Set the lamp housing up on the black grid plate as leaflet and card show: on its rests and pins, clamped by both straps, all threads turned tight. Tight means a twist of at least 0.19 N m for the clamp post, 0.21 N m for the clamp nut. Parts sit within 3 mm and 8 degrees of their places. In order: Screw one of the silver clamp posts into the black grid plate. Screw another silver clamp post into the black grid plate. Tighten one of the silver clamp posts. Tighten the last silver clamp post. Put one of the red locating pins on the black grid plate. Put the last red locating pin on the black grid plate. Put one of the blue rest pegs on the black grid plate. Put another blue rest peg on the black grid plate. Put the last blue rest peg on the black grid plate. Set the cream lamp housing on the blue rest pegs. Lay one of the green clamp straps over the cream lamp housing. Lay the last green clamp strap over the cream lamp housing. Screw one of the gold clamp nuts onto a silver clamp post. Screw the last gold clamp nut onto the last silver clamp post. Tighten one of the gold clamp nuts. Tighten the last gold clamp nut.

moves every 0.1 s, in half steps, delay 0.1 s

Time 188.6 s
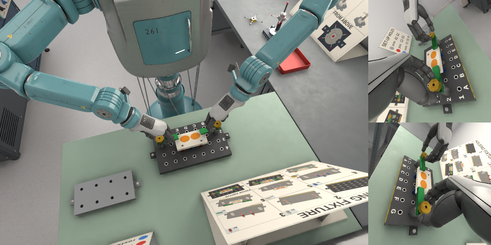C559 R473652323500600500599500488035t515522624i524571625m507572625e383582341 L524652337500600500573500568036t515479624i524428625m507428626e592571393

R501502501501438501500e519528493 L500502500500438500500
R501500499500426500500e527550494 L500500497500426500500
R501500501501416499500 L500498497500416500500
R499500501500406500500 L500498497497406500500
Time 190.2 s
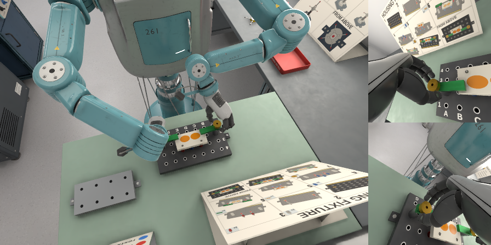C559 R474653323500600500499500600029t515525624i524568625m507569626e420591334 L524653337500600500423500564030t515476624i524430625m507432626e572594378

R500504500500504500500t500504500i500495500m500494500 L500504500t500495500i500504501m500506500
R500502500500504500500t500499500i500495500m500495500 L500502500500504500500t500496500i500504500m500501499
Rt500501500i499500500m500499500 L500502500500504500500t500501500i500505500
R499502499500504500500t501510498i499497499m500497498 L500502500500504500500t500499499i500501499m500502499
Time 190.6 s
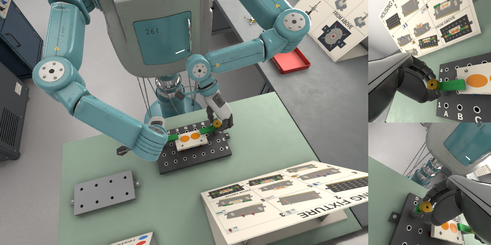C559 R474654323500600500502500600025t515525625i524565626m507565626e419591334 L524654337500600500425500566025t515474625i524434626m507434625e573594378

R499502499500510500500t502520494i498493497m499493496 L500502500500510500500t500490498i499505499m499507499
R500502500499544499500t502524492i498489496m499489495e459498501 L500500500500544500500t501482495i499507498m499509497e531478517
R500502500499582499500 L500500500500582500500t501482495i499508498m499509497
R500500500500602500500i499488497m500489496e403500510 L500500500500602500500t501482495i499508498e571460550
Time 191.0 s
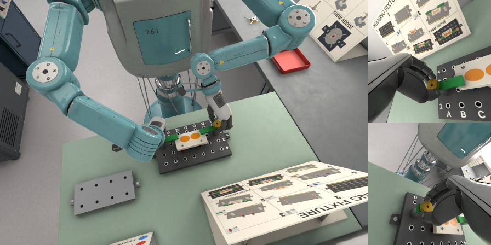C559 R473654323500600499533501595021t515529624i523565625m506565625e411591335 L524654337500600500449500586022t516472624i524435625m506436625e579590382

R500500500501606499500 L500500500501606501500t501480494i499510497m500510496
R500500500501606499500t503522493 L500500500501606501500t501478493i498511497m500511496e560464556
R500500500501604499500 L500500500499604501500t501477492
R500500500500594500500e432476519 L499500501499594501500e529454528
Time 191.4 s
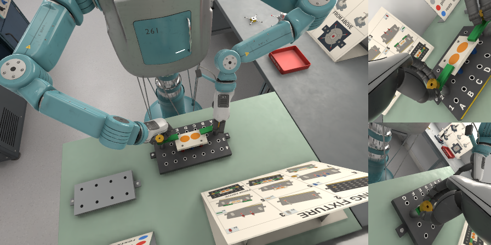C559 R473654323499600500589501546021t514529624i524564625m507564625e391590338 L524654337501600500523500597021t516472624i524435625m506436625e591582393

R500502500499584499500 L500502503501584501500
R500502500500574497500 L500502500501574501500
R500500500501560499500 L500500500501560501500
R500500500500548500500 L500500500500548500500
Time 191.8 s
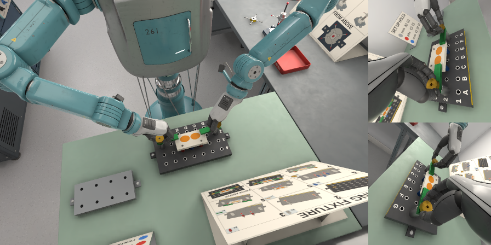C559 R473654323500600500600500493021t514529624i524564625m507564625e383585341 L524654337500600500570500572021t515471624i524435625m506436625e591570392

R500500500500544500500 L501500499500542500500t501479493e488482489
R500502500500544500500e492514506 L500500500500542500500t501485496i499508498m500508497e503526500
R500502500500552500500 L499502499500552500500e510566507
R500502500500564500500 L500500500501566499500t500484495e504582504
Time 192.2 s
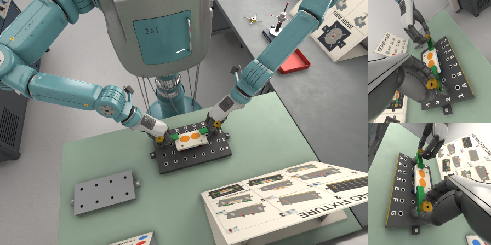C559 R473654324500600500592500460021t514529624i524564625m507564625e382587342 L524654337500600500589500545021t516472624i524435625m506436625e591574392

R501502499500576500500t505522493 L501500501500576500500t500480494i499510497m500509497
R501502499500588500500 L501500501500588500500t500478493i498511497m500510496
R501502499500598500500 L500500500500598500500t500477492i498512496m500511495
R501500499500604500500e573544485 L500502500500604500500e431518439
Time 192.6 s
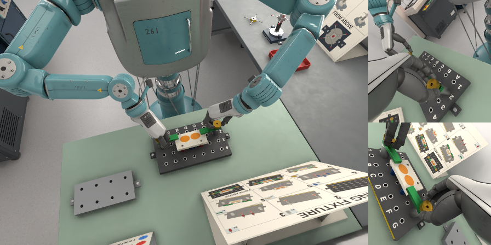C559 R474654323500600501552500414021t516528624i524564625m507564625e387596341 L524654337500600500599500485021t515471624i524435625m506436625e585586386

R501500499500606500500 L500500500500606500500
R501500499499606501500 L500500500499606499500
R500500500500604503500e599532492 L500500500499602499500e416498447
R500500500500572503500 L500500500500572497500
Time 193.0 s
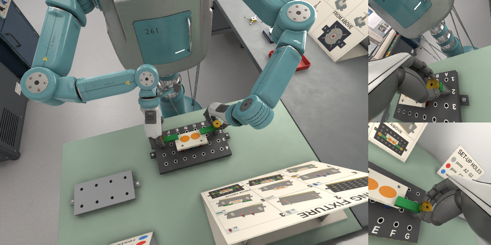C559 R474654323501600500478501402021t516528624i524564625m507563625e406604339 L524654337499600500561501421021t515472624i524436625m506436625e569587374

R500500500499530501500
L500500500500506497500
hold
hold
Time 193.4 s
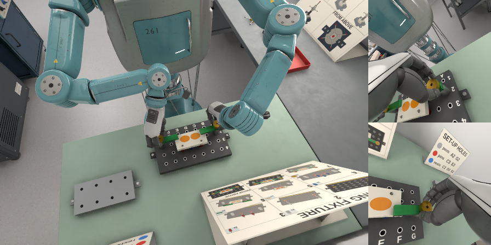C559 R474654323501600500466500406021t515528624i524564625m506564625e409605339 L524654337499600501550501413021t515472624i524436625m506436625e565587372

R501500499t503520494i498491497m499492497e503488494 L500498500t501480494i498509497m500509497
R501498499501498501500t501509498i499496499m500497499e502480491 L500496500499498499500t500492498i499504499m500504499
R501496499501496501500t500499500i500501500m500501500e500480492 Lt500501500i500499500m500499500
R500496500500490500500t500499500e493480493 L500496500500490500500t500501500
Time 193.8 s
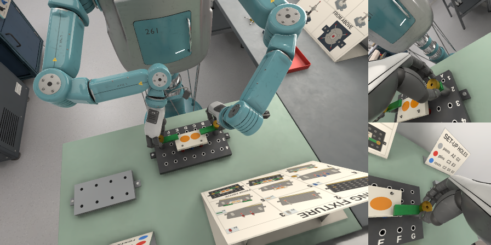C559 R474654323500600500467500406023t515527625i524565625m506564625e410603338 L524654337500600500551500414023t515473624i524435625m506436626e565587373

R500496500500456500500t500499500i500502500m500502500e461472495 L501494499500454500500t500501500i500498500m500498500
R500496500500418500500t500499500i500502500m500502500 L501496499500416500500t500501500i500498500m500498500
R500496500500398500500t500496500i500505500m500505500 L501496501500398500500t500504500i500496500m500495500e585496555
R499496501500394500500t500495500i500505500m500506500 L500496500500394500500t500505500i500495500m500495500
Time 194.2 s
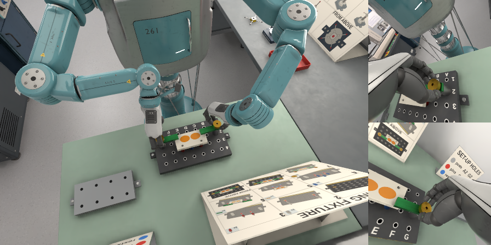C559 R474653323500600500516500401029t515524625i524568625m506567625e397596338 L524653337501600500586499449028t515475625i524432625m506433626e577586380

R499498501501394499500t500497500i500504500 L500498500499394501500t500503500e577482564
R499498501501396499500m500502500 L500498500499396501500m501498500
R499498499501408499500 L501498501499408501500e547464547
R499498499501420499500t500501500 L500500500499420501500e529452531
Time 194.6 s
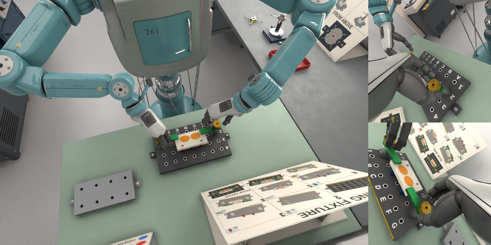C559 R474653323499600500578501437036t515521625i524572625m506572625e383588341 L524653337501600500598499520035t515478625i524428625m506429626e590581391

R500500500501430499500 L500500500499428501500
R500500500501440499500 L500500500499438501500e500442500
R500500497500448500500 L499500501500448503500
R500500497500452500500 L499500501501454501500
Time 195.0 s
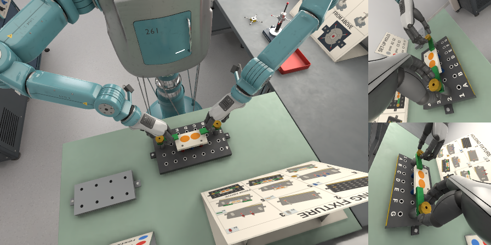C559 R473653323499600500598501478035t515522625i524572625m506572625e383582341 L524653337501600500579500561035t515478625i524428625m507429626e591570392

R501498499500454500500 L499500501501454501500
R500500500500446500500e514520496 L500500500500444500500
R500502500500430500500e521544497 L501500499500430500500
R501502501500418500500 L500498497499416499500
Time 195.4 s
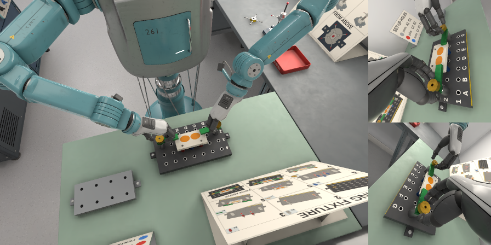C559 R474653323499600500598501519035t515522625i524572625m506572625e386586340 L524653337500600501549499587035t515478625i524428625m507429626e593576394

R500502503500406500500 L501500499497406500500e479548479
R500500500500398500500 L501502499499398501500
R500502500500394500500 L500502497500394500500e443536444
R500504500500394500500 L499504499500394500500
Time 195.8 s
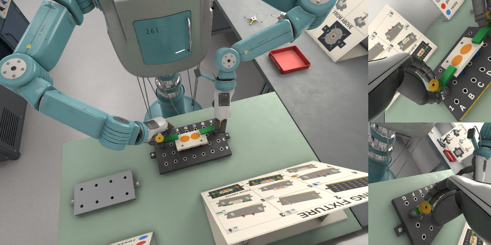C559 R474653323500600500562500579035t515522625i524572625m506572625e401591336 L524653337499600501478499598035t515478625i524428625m507429626e586585387

R500504500499394501500 L499504501500394497500e423538442
R500502500499402501500e596484492 L500504503500400497500
R501502499499438501500 L499502501501438499500
R500500497497476503500 L499502501501476499500
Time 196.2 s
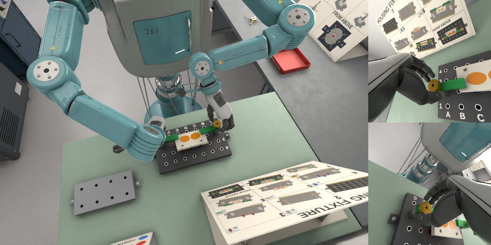C559 R474653323501600501502499600035t515522625i524572625m506572625e419589334 L524653337499600499424500565035t515478625i524428625m507429626e573592378

hold
hold
R500502500t500504500i500497500m500497500 L500502500500502500500t500496500i500503500m500503500
R500504500500502500500t500506500i500495500m500495500 L499504499500504500500t500494500i500505500m500506500
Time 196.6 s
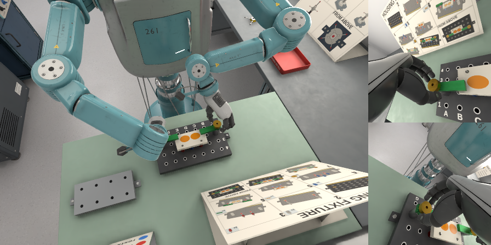C559 R474653323500600500500500600033t515523625i524571625m506571625e420589334 L524653337500600500423500563034t515478625i524429625m507429626e572592378

R500504500500504500500t500506500i500495500m500495500 Lt500494500i500505500
R499502499500504500500t500505500i500495500m500495500 L500502500500504500500t500495500i500505500m500506500
R500502500500504500500t500500499i500495500m500495500 Lt501500500i500505500m500506500
R500502500500510500500t500499500i500494500m500500499 L501500501500510500500i500505500m500501500
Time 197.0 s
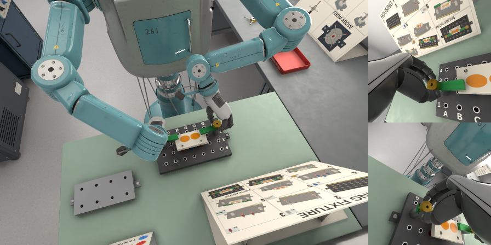C559 R474654323500600500503500600024t515527625i524565626m506566626e419590334 L524654337500600499424500565024t515474625i524435626m507435626e573592378

R500502500500544500500t501510498i499497499m500496498 L500502500501544499500t500497499i500501500m500502499
R500502497500582500500t502520495i498494498m500493497e422502503 L499502499501582501500t500487497i499504498m499505497e557466535
R499500499500602500500t503526491i498490496m500489496 L500500500501602501500t501479494i498508497m499509496
R500500500500604500500t503524492i498489496 L500500500500606500500t502474491i498512496m499512495e570462557
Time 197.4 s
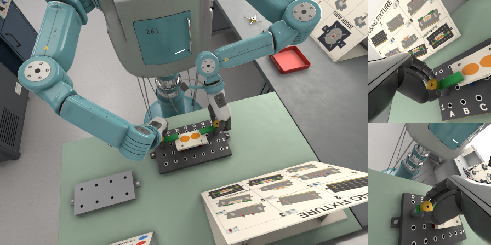C559 R473654323499600500550501587021t515529624i524565626m506566625e406590335 L524654337500600501465499594022t515473624i524436625m506436625e583587384

R500500500501606499500t502522492 L500500500500606500500t502476492
R500500500500604497500e413482522 L500498500499604501500m500511496e547458547
R499500499499592499500m499489496 L500500500500594503500
R500500497500582500500e455460511 L499500501501582501500t501477492
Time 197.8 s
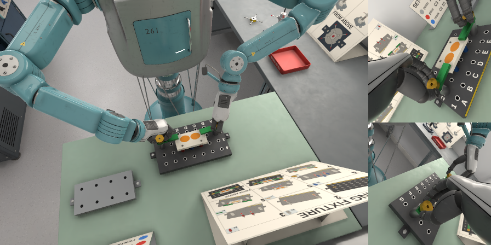C559 R473654323499600499595501531020t515530624i525565625m507566625e388587339 L524654337501600500538500593021t515472624i524436625m506437625e592578393

R500500497501572499500 L497500500501572501500
R500498497500558497500e483466504 L497500500501558501500
R500500500501548499500 L500498500500546500500
R501500499500542500500 L501498499500542500500e484474485
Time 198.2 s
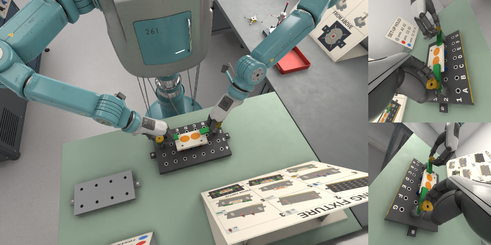C559 R473654323500600500599500487020t515530624i525565625m506566625e384580340 L524654337500600500574500568020t514471624i524436625m506437625e590567391

R500500500500542500500 L500500497500540500500
R500500500500546500500 L499500499500544500500e513556509
R499500499500558500500 L499500499500558500500e513586512
R500500497500570500500 L500500500500572500500e499588501
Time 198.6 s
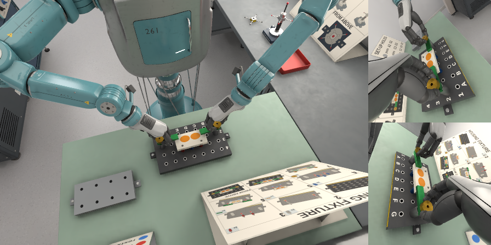C559 R473654324500600500589500454020t515530624i525565625m506566625e383583341 L524654337501600500592499539020t515472624i524436625m506437625e591576392

R500500497500582500500 L500498500500584500500
R500500497500594500500e543538488 L500500500500594500500
R500500497500602500500 L500500500500602500500
R500500497500606500500 L500500500500606500500
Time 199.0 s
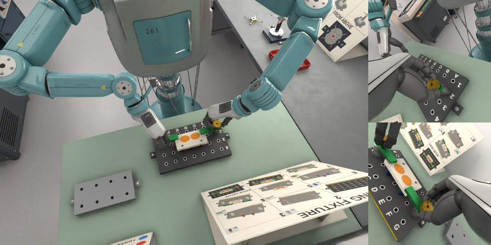C559 R474654324500600501542501409020t515530624i525564625m506565625e391592339 L524654337500600500597500474020t515472624i524436625m506437625e583587385

R500500497499606501500e591538482 L499500501501606499500e417504437
R499500499499606501500 L499500501500606497500
R499498499499586501500e579520493 L500498500500588497500
R497498500500546503500t503523492 L500498500501548499500
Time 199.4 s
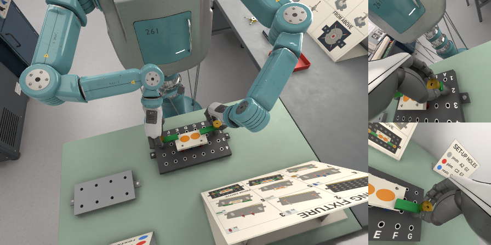C559 R474654323501600500472500404020t515529624i524564625m506565625e408599337 L524654337499600500555501417020t515472624i524436625m506437625e567588373

hold
hold
R499500499500500500500
L500498500499500499500
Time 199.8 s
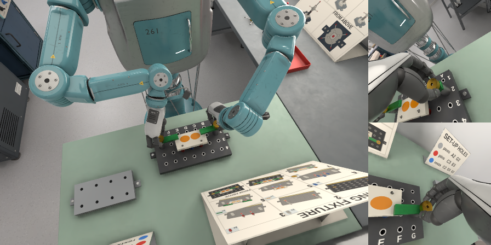C559 R474654323500600500466500406020t515529624i524564625m506565625e410599337 L524654337500600501550501413020t515472624i524436625m506437625e565588372

R499498499t502513496i499494498m500494498 Lt500487497i499507498m500506498
R499498499500498500500t500501500i500499500m500499500 L500498500500498500500t500499500i500501500m500501500
R499496499500496500500t500499500i500501500m500501500 L500496500500496500500t500501500i500499500m500499500
R497496500500496500500t500499500i500502500m500502500 L500496500t500501500i500498500m500499500
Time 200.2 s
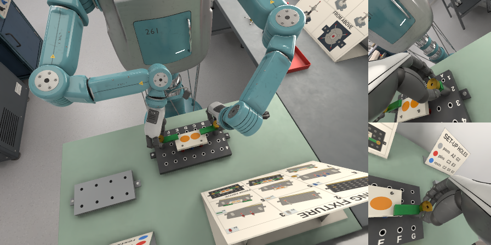C559 R474654323500600500467500406024t515527625i525565625m506566625e410599337 L524654337500600500551500414024t515474625i524435626m506436626e565587373

R497496500501476501500t500499500i500502500m500502500 L500496500499478499500t500501500i500498500m500498500
R500496500501438501500t500499500i500503500m500503500e448470499 L500496500499438499500t500502500i500498500m500498500e553494528
R500496500500408500500t500495500i500505500m500504500 L500496500500406500500t500506500i500495500m500493500
R500496500500396500500i499504500m500504500e407458511 L501496501501394501500
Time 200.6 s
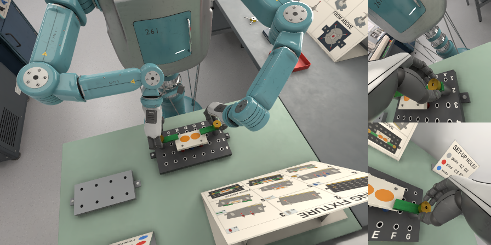C559 R474653323500600500505500400030t516524625i525569625m506569625e400594337 L524653337501600500580499440030t515476625i524432626m506432626e574587378

R499498501501394499500i499503500 L500498500499394501500t500502500e582488565
R500498503501392499500t500499500 L500498500499394501500
R500498503501400499500t500501500 L500498500500400503500m500500499e557470553
R499500501501414499500 L501500501500414503500
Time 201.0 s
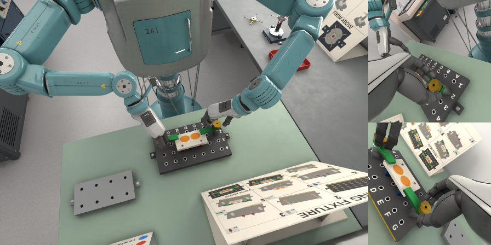C559 R473653324499600500572501431036t515521625i524571625m506572625e385586340 L524653337501600500599499511036t515479625i524429626m506428626e589583390

R500500500501426499500e489450501 L501500501499426501500e523450523
R500500500501434499500 L500500500499434501500
R501498499501442499500 L499498501499440501500e497442497
R500500497501448499500 L497500503501446501500
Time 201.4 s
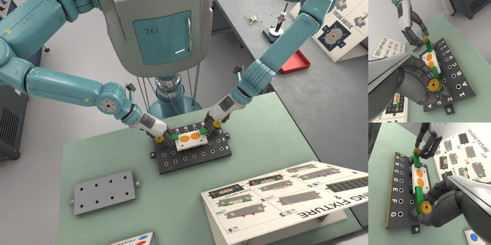C559 R473653324499600500596501473035t516522625i524571625m506572625e384576340 L524653337501600500582500557035t515479625i524428626m506428625e592572393

R500498497500450500500 L499498501501450501500
R501498499500448500500e507526498 L500500500500448500500
R501500501500436500500e507562501 L500502500500436500500
R499502501500424500500 L500500497500422500500
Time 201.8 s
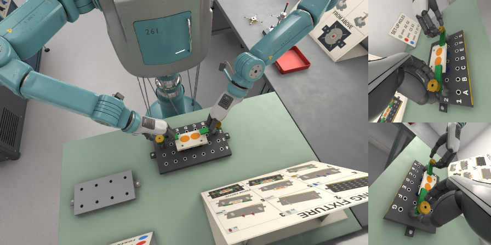C559 R473653323499600500599501513035t516522625i524571625m506572625e386581339 L524653338500600501553499585035t515479625i524428626m506428625e593575394

R499502501501414499500 L501500496499412499500
R503500500500402500500 L503500497497402500500e468544466
R503502500500396500500 L501500499497396500500
R500502500500394500500 L499502499500394500500e434538441
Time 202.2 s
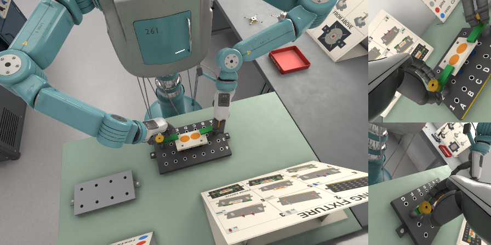C559 R473653323500600500569500573035t516522625i524571625m506572625e399588336 L524653337499600500487500599035t515479625i524428626m506428625e587585388

R500504500500394500500 L497504500501394499500
R500504500499394501500e604494491 L500504500501392499500e420540445
R500504500499418501500 L500504503500416497500
R501500499497458503500 L499502501500458497500
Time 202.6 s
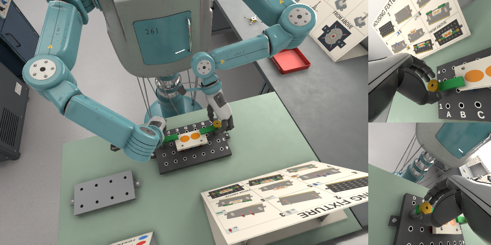C559 R474653323501600501505499600035t516522625i524571625m506572625e419588334 L524653337499600500425500566035t515479625i524428626m506428625e573593378

L499500501
hold
R499502499
Re500492500
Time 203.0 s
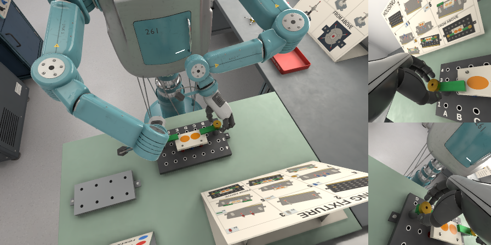C559 R474653323500600500499500600035t516522625i524571625m506572625e420588334 L524653337500600500421500562035t515479625i524428626m506428625e572594378

hold
hold
Rt500503500i500498500m500497500 L500502500t500496500i500504500m500502500
R500502500500502500500t500506500i500496500m500495500 L500504500500502500500t500494500i500506500m500504500
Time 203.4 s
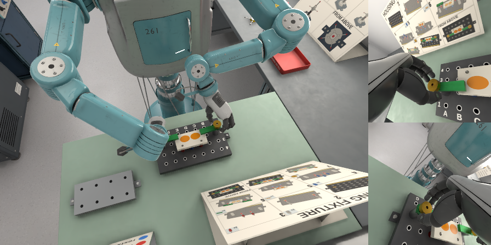C559 R473654323499600500500500600034t516522625i524571625m506571625e421587334 L524654337500600500422500562034t515478625i524429626m506429625e572593378

R500502500500504500500i500496500 L500504500500504500500i500506500m500504500
R500502500500504500500t499505500i500496500m501495500 L500502500500504500500t500495500i500506500m500504500
R500502500500504500500t499500500i500496500m501495500 L500500500500504500500t500500499i500506500m500504500
Ri500496500m500498500 Li499502500m500504501
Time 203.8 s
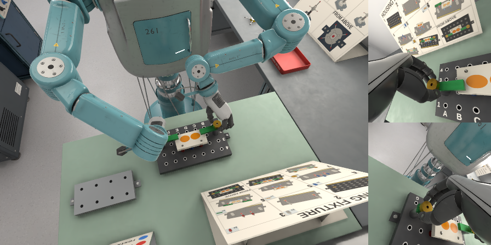C559 R473654323499600500502500600025t515526625i524566625m507566626e420587334 L524654337500600500423500564024t515474625i525436626m506434625e572593378

R500500500500504500500i500496500m500500499 L500502500500504500500m500505500
R500500500500510500500t500506499i500499500m500497499 L500502500501510501500t501490498i499506498m500502498
R500502500500544500500t501515496i499496498m500493497 L500500500501544501500t502481496i499511497m500505497
R500502500499582499500t502519495i499493498m499490497e422500503 L500500500500582500500t502475493i498514496m500509496e560466535
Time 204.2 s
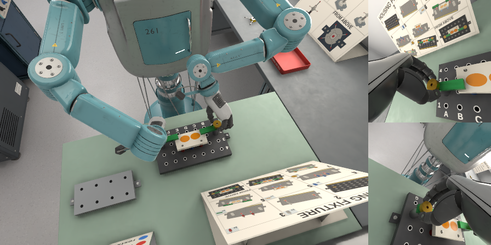C559 R474654323499600500517500599023t515527624i524564625m507565625e416588334 L524654337500600500433499574022t516473624i524437626m506435625e575592380

R500500500499600499500 L500500500500602500500t501479494i498512496m500508497
R500500500501604499500t502519495i499492498m499490497 L500500500500606500500t501477492i498513495m500509496e571460555
R500500500501604499500t502521493i498491497m500489496e405488520 L501500501500608500500
R499500499500602500500t503523492i498490497m500488495 L501500501500606500500i497512496
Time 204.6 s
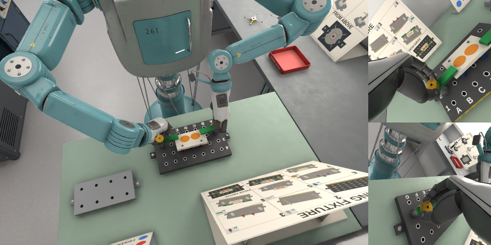C559 R473654323499600500579501561021t515528624i524564625m506565625e396586336 L524654337501600501503499600020t515471624i525438625m507435625e589584390

R500500500500592500500e436466518 L501500501500594503500i497512496
R501500499499582499500e468440506 L500500500500584503500
R501500499499572499500e493416499 L500500500501574501500
R499500499500560497500 L501500499500558500500t503479493m499511496e482440481
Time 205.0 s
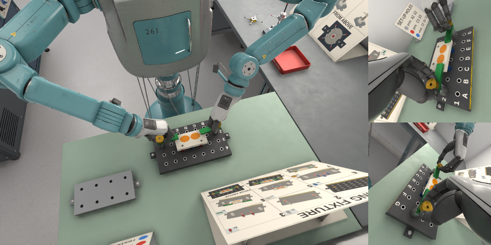C559 R474654323499600499600501504020t516529624i524564625m507565625e388575338 L524654338500600501561499579020t514471624i524437626m507435625e592574393

R499500499501548499500 L501500499500546500500
R500500500503542500500t501522493m499489496 L501500499500542500500m499510496e482466484
R500500500503540500500t500515496i499493498m499491497 L501500496500540500500t502485496i498510497m500507497e500514497
R500500500500544500500 L500500497500544500500t502483495i498511497m500508497e513556509
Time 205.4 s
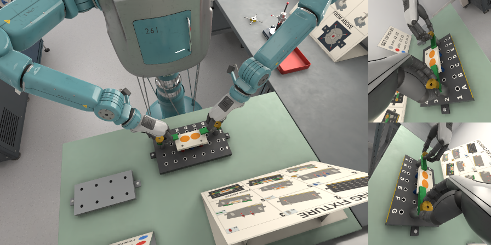C559 R473654324500600501596500472021t515529624i524564625m506565625e388570338 L524654337500600500583500556020t516472624i524437626m506435624e589568390

R500502500499558501500 L500500497500560500500t501480494i498512496m500508497e512584511
R499500499500572500500t503518494m500490496 L501500499500572500500t501477493i498513496m500509497
R499500499500582500500t503522493i498491497m499488495e511548497 L500500500500584500500
R500500497500594500500t503523492i498490496 L500500500500596500500
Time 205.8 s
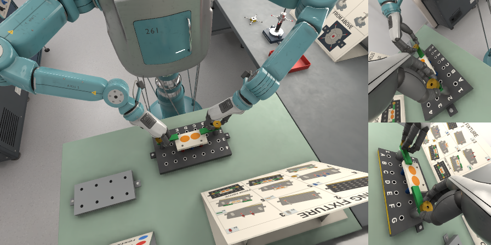C559 R474654324500600501572501431021t515529624i524564625m507565625e387580339 L524654337501600500600499510020t516472624i525437626m507435625e589582389

R501500499500602500500m499487495e563540481 L500500500500604500500
R500500497500606500500m500488495 L500500500500606500500
R499500499499606501500e590536484 L499500499500608500500
R499500499499606501500 L499500499501608499500
